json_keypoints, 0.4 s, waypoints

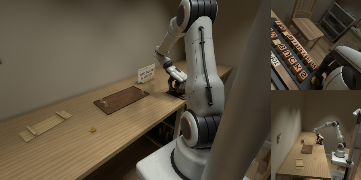R 431 -322 821, 0 0 -100, -87 -49 0, 8, tips 24 46 154, 25 87 156, 9 64 89, -14 61 80, -31 60 72. Base. Camera -101 355 1264, 75 -48 -46, -54 -84 -2
{"arm": {"points": [430.6, -322.4, 941.5, 443.1, -315.5, 821.5, 418.8, -329.4, 821.4], "thumb": [24.0, 46.1, 154.3], "index": [25.1, 86.7, 155.6], "middle": [9.1, 64.1, 88.7], "ring": [-14.3, 60.6, 79.9], "little": [-31.3, 59.6, 72.3]}, "base": [0.0, 0.0, 0.000]}

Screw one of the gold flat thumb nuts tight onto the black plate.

{"arm": {"points": [432.0, -322.3, 940.8, 441.4, -319.9, 820.7, 421.6, -324.7, 820.8], "thumb": [27.0, 65.2, 145.8], "index": [28.1, 70.8, 147.2], "middle": [9.2, 64.2, 88.6], "ring": [-14.5, 60.8, 79.8], "little": [-30.8, 59.5, 72.1]}, "base": [0.2, -0.1, 0.000]}
